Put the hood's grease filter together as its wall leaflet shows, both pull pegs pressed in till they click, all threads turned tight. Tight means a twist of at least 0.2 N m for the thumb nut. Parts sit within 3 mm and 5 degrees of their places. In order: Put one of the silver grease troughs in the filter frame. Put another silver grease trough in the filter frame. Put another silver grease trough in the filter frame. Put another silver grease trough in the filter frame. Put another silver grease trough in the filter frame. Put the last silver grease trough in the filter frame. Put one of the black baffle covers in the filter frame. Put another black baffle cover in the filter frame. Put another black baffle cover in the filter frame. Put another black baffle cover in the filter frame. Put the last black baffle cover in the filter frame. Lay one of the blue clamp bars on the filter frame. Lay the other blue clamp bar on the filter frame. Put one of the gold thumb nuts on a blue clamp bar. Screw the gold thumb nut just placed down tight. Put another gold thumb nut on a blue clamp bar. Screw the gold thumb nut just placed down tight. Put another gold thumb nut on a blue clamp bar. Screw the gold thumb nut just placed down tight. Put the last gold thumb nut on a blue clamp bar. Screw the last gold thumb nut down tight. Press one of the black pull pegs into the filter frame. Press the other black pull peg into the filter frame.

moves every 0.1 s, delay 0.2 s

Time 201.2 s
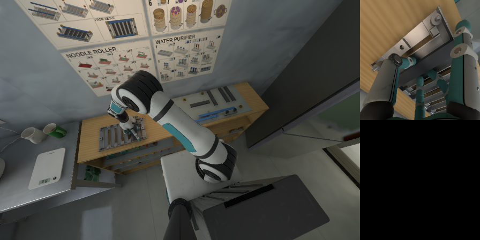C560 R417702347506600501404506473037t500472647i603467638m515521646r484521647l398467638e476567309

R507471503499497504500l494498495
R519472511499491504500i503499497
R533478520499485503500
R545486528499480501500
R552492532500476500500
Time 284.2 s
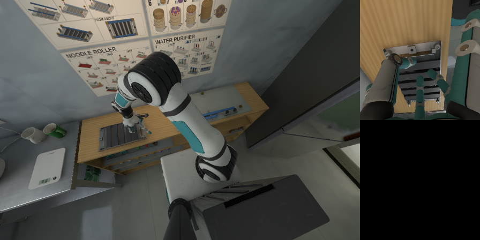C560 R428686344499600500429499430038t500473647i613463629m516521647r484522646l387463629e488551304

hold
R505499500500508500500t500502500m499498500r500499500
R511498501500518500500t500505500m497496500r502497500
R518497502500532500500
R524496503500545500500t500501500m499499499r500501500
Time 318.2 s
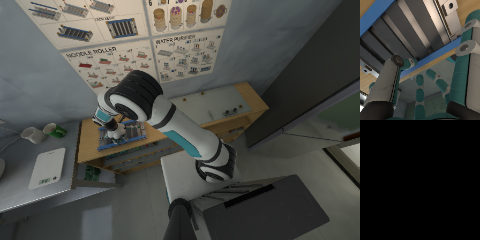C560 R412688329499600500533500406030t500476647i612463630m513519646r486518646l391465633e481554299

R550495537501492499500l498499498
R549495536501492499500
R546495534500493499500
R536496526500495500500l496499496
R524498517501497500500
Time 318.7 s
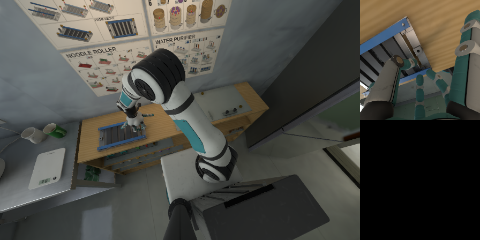C560 R436686347500600500546500411030t500477646i612463630m513519646r486518646l391465633e492549305

R512498507501498499500
R504498502l496498496
R501499500500500500500
hold
hold
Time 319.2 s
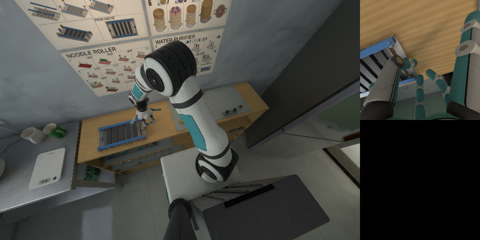C560 R447685355500600500551500414030t500477646i612463630m513519646r486518646l390465632e497547309

Rr500501501
Rt500491504i497501503m506507504r494508504l502501502
Rt500469507i488504509m519525507r482525507l510504508
Rt500451504i479507514m531542503r469542503l520507513
Rt500447497i478507513m533545496r467545496l522507513
Rt500464494i484505508m523532493r477532493l516505508
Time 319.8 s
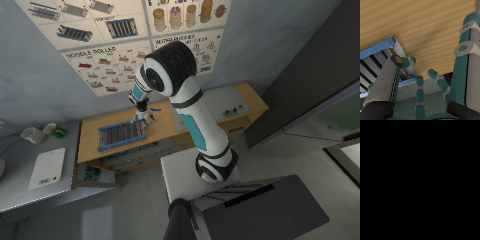C560 R447686355500600500551500414067t500457653i605466636m524533652r476533652l394466636e497547309

Rt500479494i492503504
hold
hold
R508499504500507500500t500504500i498501500m499499500r500499500l503501501
R518499511500515500500t500511500i495502500m497496500r503496500l506502501
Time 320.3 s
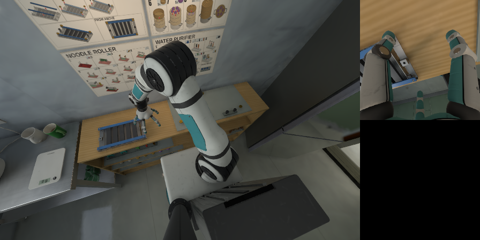C560 R447686355500600500551500414158t500410647i586472646m552572647r448572647l414472646e497547309

R532499521500526500500t500513500i492502500m495493500r505494500l509503500
R544500528500537500500t500510500i491503500m494492500r506492500l510503500
R551501533500544500500t500507500i490503500m494492500r506492500l510503500
R554500536500547500500t500505500i490503500m494491500r506492500l510503500
R555500536500548499500t500504500i490503500m494491500r506491500l510503500
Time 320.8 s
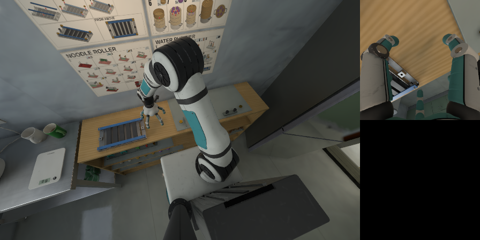C560 R459686364500600500516500401143t500422647i577475647m547565647r453565647l423475647e503546312

R555500536501548499500t500505500i490503500m493491500r506491500l510503500
R555500536501547499500t500506500i489504500m493491500r506491500l511504500
R555500537500547499500t500507500i489504500m493491500r506491500l511504500
R555501536500548499500t500507500i489504500m493490500r507491500l511504500
R556501535500548499500t500508500i489503500m493490500r507491500l511503500
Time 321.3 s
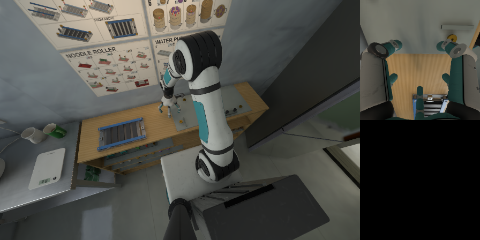C560 R491686385500600500427500432113t500432647i560480647m537551647r463551647l440481647e518548323

R556500533501548499500t500508500i489503500m493490500r507491500l511503500
R557500532501548499500t500509500i489503500m493491500r507491500l511503500
R557500530500548500500t500509500i489504500m493491500r507491500l511504500
R557500528500548500500t500510500i489504500m493490500r507490500l511504500
R557501528501547499500t500510500i489504500m493491500r507490500l511504500
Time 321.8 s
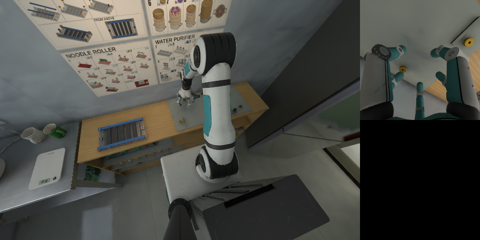C560 R518687401500600500400500506086t500443647i546485647m527538647r471539647l455485647e529552330

R557501528500547499500t500511500i495502500m497496500r504495500l506502500
R554500529500546499500t500511500i494502500m498496500r504495500l505502500
R548500529501542499500t500511500m499498500
R532500532501531499500t500502499i496501499m498496499r503496499l504501499
R516499533500520500500t500507498i489503496m493491496r507491496l511503496
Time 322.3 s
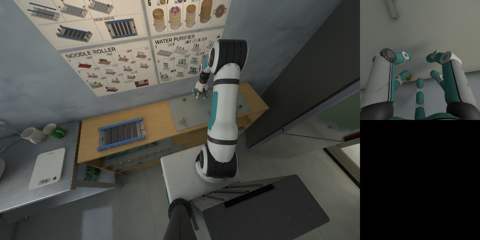C560 R548688416500600499442501581057t500459647i534489647m520528647r480528647l467489647e542560339

R505499522500510500500t500503500i499500500m499500500r500500499l501500500
R501499507t500503499i497501499m498498499r501498499l503501499
Rt500507498i493503497m496494497r504494497l507502497
Rt500501500i503499501m503503501r498503501l496499501
hold
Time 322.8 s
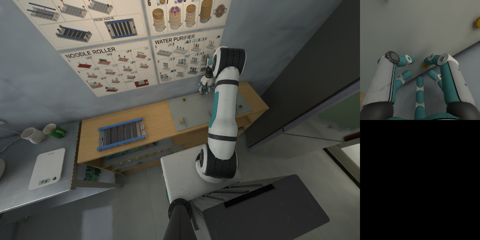C560 R557688429500600499472501596043t500467646i527491646m516523646r484523645l473491646e547569345

Rt500497502
R499500500m502503501l497499501
hold
hold
Ri501500500
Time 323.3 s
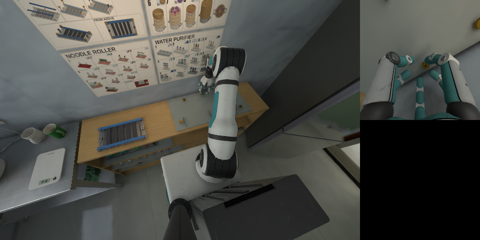C560 R557688429500600499472501596047t500468647i530490646m519526646r482526646l470490647e546569345

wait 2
R499505501503500501500
R498511504507500502500
R498518507510500503500
R497522508511500503500
R498522505508500502500
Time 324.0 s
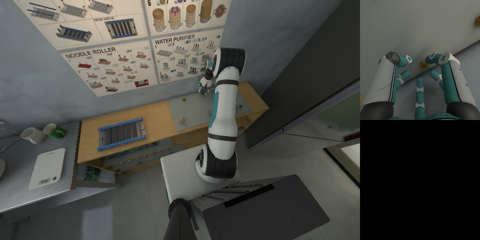C560 R556692431498600506472494596048t500468647i530490647m519526646r482526646l470490647e547569345

R500518502505500501500
R500512500
R500508499t500501500i499500500m499499500r500499500l501500500
R501504497498500500500
R502501494496500499500t500501500
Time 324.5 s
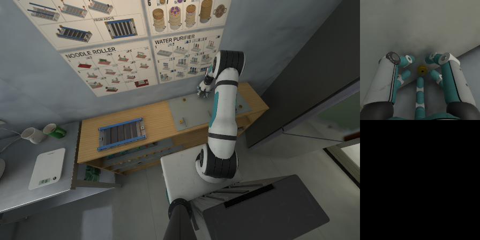C560 R555702433496599516472483595047t500468647i530490647m519526646r482526646l470490647e548573347

R503501492493500498500t500502499i496501499m498497499r502498499l504501499
R502501491492500497500t500499500i499500500m499500500r501500500l501500500
R502502491492500497500
R502502491493500498500t500500501i500500501m500501501r500501501l500500501
R501500497495500499500t500501500i498501499m498498499r501499499l502501499
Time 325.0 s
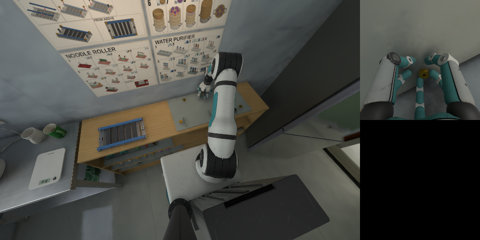C560 R557703429499600504472496596045t500470646i528491646m518525646r481525646l472491646e547575348

R499499503t500506498i491503496m494492496r506492496l509503496
R498500506t500512495i483506492m489485492r511485492l517506492
R498499506t500514493i481506490m487483489r513483490l519506490
Rt500509495i487504493m490488492r510488493l513504493
R499498501t500506498i488504495m491490494r508490495l512505494
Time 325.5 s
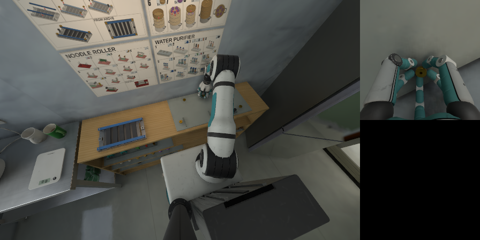C560 R556703430500600500472500596026t500479643i518494642m513516642r487516642l482494642e547578350

Ri489505495
Ri489505494r508491494
Rt500503498i490505494m493492494r507492494l511506494
R501499500t500503498i491504494m493492494l510505494
R501499501i491504495m493493495r507493495
R501499501t500503499i492504495r506493495
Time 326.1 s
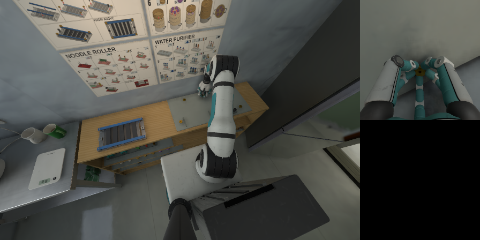C560 R556703431500600500472500596021t500482642i516494642m512515643r488515643l483493643e547578350

Rt500502499l509505495
hold
hold
Rm494493496
Ri492504496
hold
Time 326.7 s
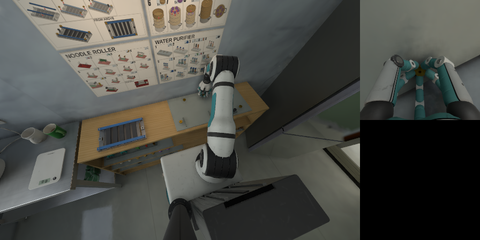C560 R556703431500600500472500596022t500482642i517494642m512515643r488515643l483493643e547579350

hold
Rm493493495
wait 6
Ri492505495
Rt500502499
Rl508506495
hold
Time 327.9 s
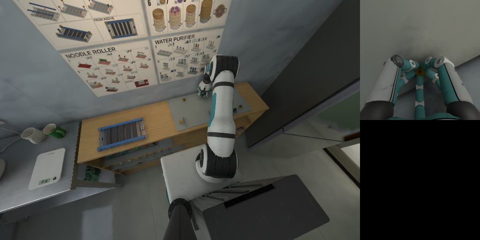C560 R556703431500600500472500596022t500482642i517494643m512515643r488515643l483493643e547579350

Ri492504495
hold
R500498498l509505495
R501496497
R501493496
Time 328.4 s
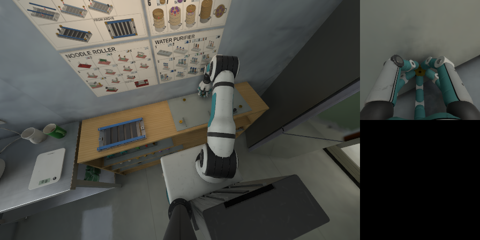C560 R556703431500600500472500596022t500482642i517494642m512515643r488515643l483493643e547579350

R501485497
R500477497500499500500
R497471493500496500500
R491469489500492500500
R478472486500483500500m493493494
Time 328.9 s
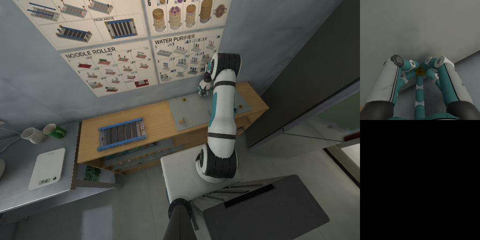C560 R556696430500600500471500596022t500482642i517494642m512515643r488515643l483493643e546572347

R465480482500473500500
R451489478500464500500
R443495474500457500500m493493495
R439498472500454500500
R438498471499453500500
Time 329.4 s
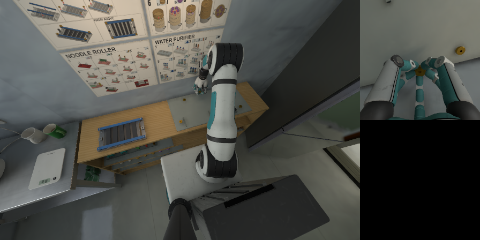C560 R542686423500600500437500577022t500482642i517494642m512515643r488515643l483493643e539562340

R438498471499453500500t500501499
R439499471500453500500
R440499471500453501500
R440499470499453501500
R439499470500453501500
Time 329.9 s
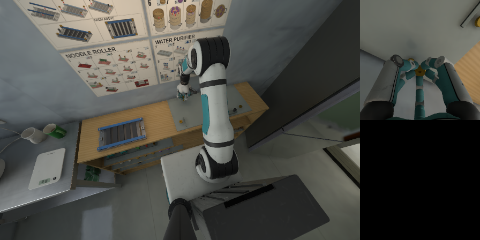C560 R505686407501600500400501492022t500481642i517494642m512515643r488515643l483493643e521554332

R440499469500453501500
R440498469500453501500
R440499469500453500500
R440499470500453500500
R440499470499453501500
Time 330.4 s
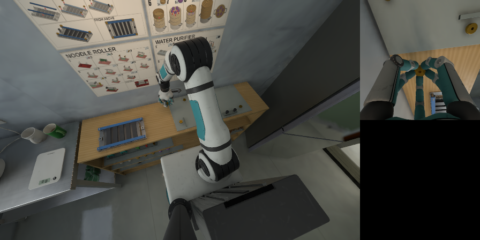C560 R472685391500600500443501418022t500481642i517494642m512515643r488515643l483493643e506553324

R440499470499453501500
R442499470500454501500t500501500
R448498473500458501500
R456498477499465501500
R469498484499475501500
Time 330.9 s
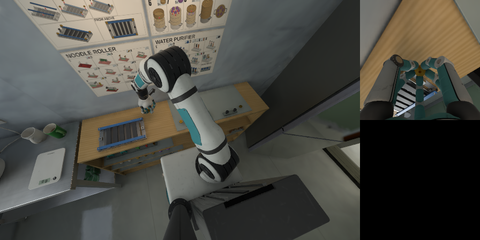C560 R440685375501600500526500403022t500481643i517494642m512515643r488515643l483493643e492557318

R481499490500484501500t500502499
R492499495500492501500
hold
hold
hold
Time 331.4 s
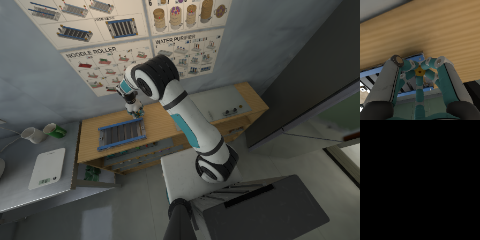C560 R427685369500600500557500418022t500481643i517494642m512515643r488515643l483493643e487560316

hold
Rm494493495
R502498500
hold
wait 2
R501505499
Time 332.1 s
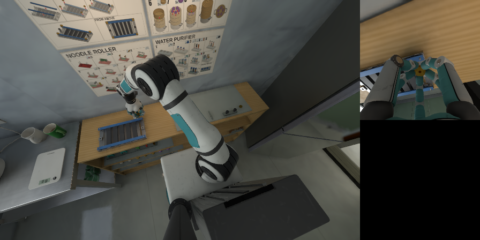C560 R427685370500600500557500418022t500481643i517494642m512515643r488515643l483493643e488559316

R501513499
R501521499
R501524500501499500500
R501520500
R501513499
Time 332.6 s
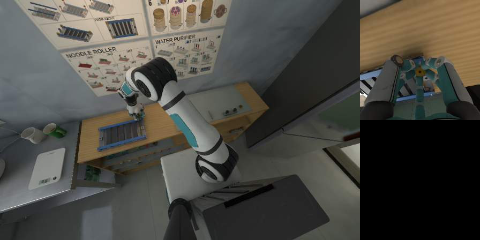C560 R427694370500600500558500418022t500481643i517494642m512515643r488515643l483493643e485564318

R502507499
R502504499t500501500
hold
Rm493494495
hold
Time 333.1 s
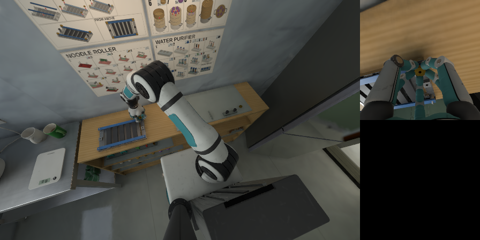C560 R427698370500600501558500418022t500481643i516494642m512515643r488515643l483493643e484566319

hold
R501501499499522500500i493505496
R501501499499543500500
R501500499500552500500r505492495
R501500499500553500500l509504495
R501501499500553500500
R501501499500553500500
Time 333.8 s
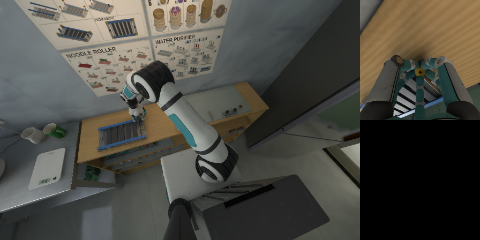C560 R427698370500600500502500400022t500481643i517494642m512515643r489515643l483494642e484566320

R501500499500553500500
R501500500499553500500m494493495
R501501500499553500500t500502499
R501501500500553500500
R501500500500553500500m493493495r504492495l508504496
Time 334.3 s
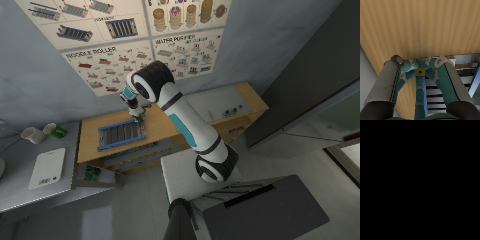C560 R427698370500600500419500442022t500481643i517494642m512515643r489515642l483493642e484566320

R501500500500554500500
R501501500500554500500
R501501500500553500500i492506496
R501500500500553501500
R501500500500553501500
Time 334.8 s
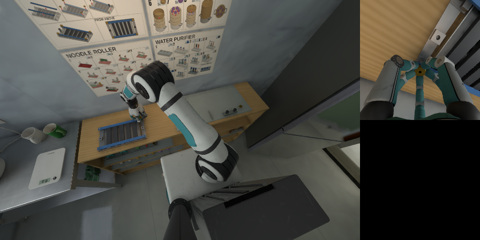C560 R427698370500600500403501526021t500481643i517494642m512514643r488515642l483493642e483566320

R501501500500553500500
R501501500500553500500r505493496
R501501500500553500500
R501500500500553500500
R501501500500553500500
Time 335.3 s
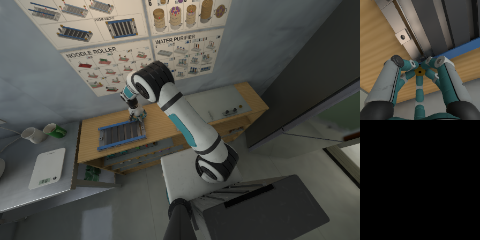C560 R427698370500600500476500597021t500481643i517494642m512514643r488514642l483493642e483566320

R501501500501553500500
R502501500501554500500i493505496r505493495l509506495
R502501500500554500500
R502501500500553500500
R502501500500553500500
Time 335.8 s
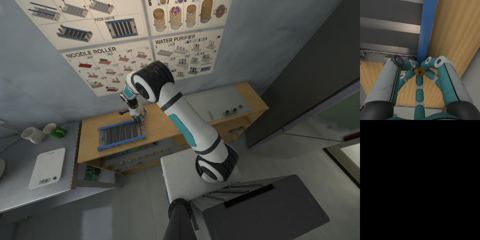C560 R427698370500600500567500574021t500481643i517494642m512514643r488514642l483493643e484566320

R502501500500553500500
R502501500500553500500t500501500i496503498m497496498r503496498l505503498
R502501500501553500500t500501500i499500500m500499500r500499500l501500500
R502501500501548500500t500499500i501500500m500501500r499500500l500499500
R501501499500530500500i501500500m500501500l499500500
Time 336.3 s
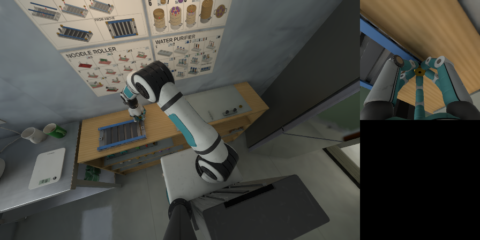C560 R427698370500600500600500496022t500481643i517494642m512515643r488515642l483493643e484566320

Rt500498500i501500500m500501500r500500499
Rt500498500i501500500m501501500r499501500l499500500
Rt500496500i504499500m502503500r498502500l497499500
Rt500496502i506499502m503504502r497505502l495499502
R502499500500487500500t500496503i505500504m501504503r498504503
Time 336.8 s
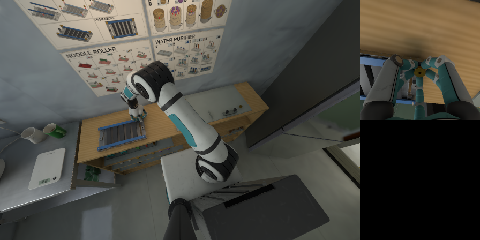C560 R427698370500600500588500453026t500479643i518493643m513516643r486517643l481493643e484567320

R502498500500466500500t500501501i497502501m497498500r503498501l503502500
R501498499500452500500t500498502i503499502m501502502r499503502l498500502
R501498499500448500500t500499501i501500501m500501501r500501501
R501499499500447500500i503499502m502503502
R501499499500448500500t500499501r500500501
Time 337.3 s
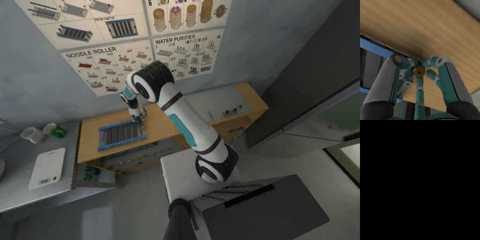C560 R427698370500600500600500503033t500475646i522493645m514519646r485520646l478492645e484566320

R501499499500448500500i501500500
R501499499500448500500t500499501
R501499499500447500500t500498500
R501499499500447500500
R502499499500448500500t500500499i499498500
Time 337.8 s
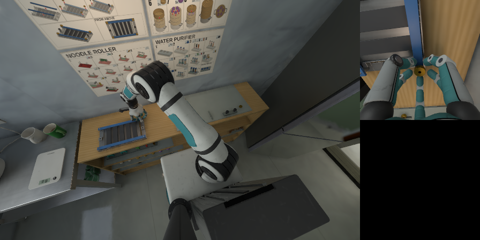C560 R427698370500600500554500584036t500474647i525492647m515521647r485521647l475492646e484566319

R501498499500448500500t500501500
R501498500500448500500i500499500
R501498500500448500500
R501499500500448500500
R501498499500447500500
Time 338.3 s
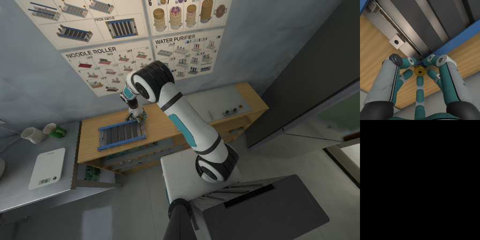C560 R427698370500600500461500592036t500474647i525492646m515521647r485521647l475492646e484566319

R501498499500447500500
R501498499500448500500
R501499500500448500500
R501499500500448500500
R501498499500448500500
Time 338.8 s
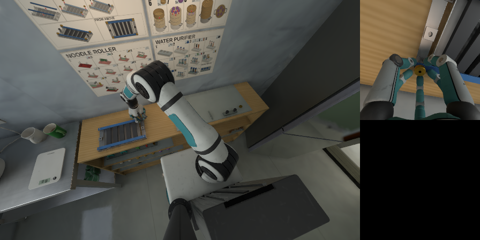C560 R427698370500600500404500528036t500474647i525492646m515521647r485521647l475492646e484566319

R501498499500448500500
R501498499500447500500
R501499500500447500500
R501499500500448500500
R502499499500448500500
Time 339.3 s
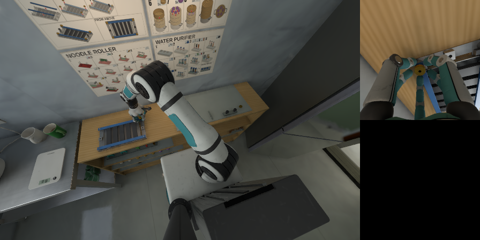C560 R427697370500600500423500437036t500474647i525492646m515521647r485521647l475492646e484566319

R502498499500448500500
R501498499500448501500t500502500i499500500m499498500r501498500l501501500
R501498499500448501500t500505500i496501500m497495500r503496500l504502500
R501498500500448500500t500505500r503496500l505502500
R501498500500463500500t500505500i496502500m496495500r503495500l505501500
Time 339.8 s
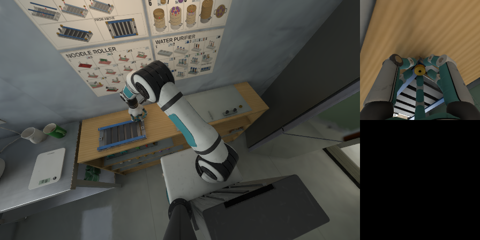C560 R427697370500600500509500400035t500474647i525492646m515521647r485521647l475492647e484566319

R501499499500484500500t500505500i496502500m496495500r503495500l505501500
Rt500505500i496502500m496495500r504495500l505501500
Rt500500499i495501500m499499499r501499499l505502500
Rt500502499i499500499m498497498r502498498l502501499
R501500500500515500500t500508496i492502496m493491494r506492495l508503495
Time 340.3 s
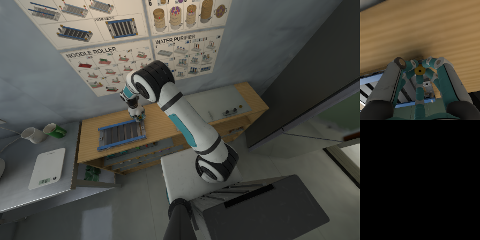C560 R427697370500600500558500418022t500481648i519494647m511515648r489515648l481494647e484566319

R501500500500537500500t500513494i486505492m489485491r510486491l515505491
R501499499501549501500t500515493i482506490m487482488r512482489l519506489
R501499499501552500500i483506490m487483488
R501499500500552500500r511483489
R501499500500553500500t500514492
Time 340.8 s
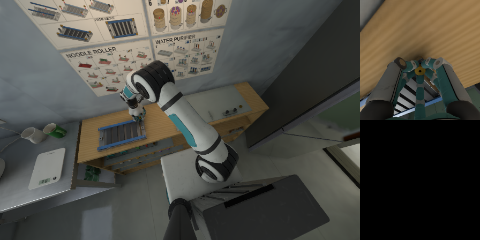C560 R427697370500600500508500400019t500482647i517494646m511514647r490515647l483494646e484566319

R501499500500553500500
R501499499500552500500
R501499499500552500500
R501499499500553500500
R502499499500553500500
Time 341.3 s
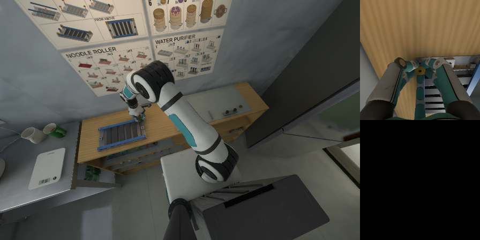C560 R427697370500600500422500438019t500482647i517494646m511514647r490515647l483494646e484566319

R502499499500552500500i484507490r510482488
R501499499500552500500
R501499499500552500500
R501499499500552500500
R501499499500553500500
